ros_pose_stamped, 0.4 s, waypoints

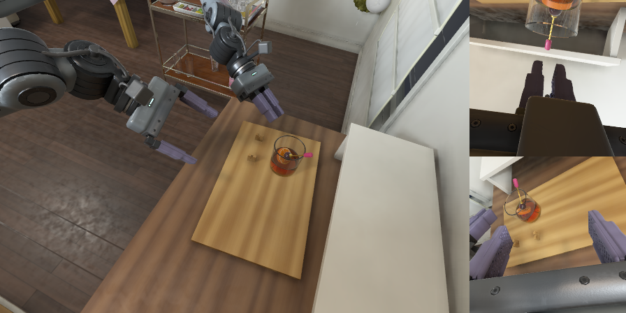R 622 -165 227, 78 25 -57, 4 -93 -35, 93. L 727 26 167, 82 -33 -47, 38 93 0, 14. Camera 791 -435 582, -19 57 -80, 91 40 6
right_pose: {position: {x: 0.6225, y: -0.1650, z: 0.2266}, orientation: {x: -0.885, y: 0.060, z: -0.429, w: 0.170}}
right_gripper: {position: 0.0935}
left_pose: {position: {x: 0.7273, y: 0.0262, z: 0.1673}, orientation: {x: 0.165, y: 0.841, z: -0.099, w: 0.506}}
left_gripper: {position: 0.0145}

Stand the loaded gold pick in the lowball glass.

right_pose: {position: {x: 0.6225, y: -0.1652, z: 0.2267}, orientation: {x: -0.886, y: 0.056, z: -0.428, w: 0.171}}
left_pose: {position: {x: 0.6978, y: 0.0377, z: 0.2061}, orientation: {x: 0.166, y: 0.842, z: -0.100, w: 0.504}}
left_gripper: {position: 0.0788}
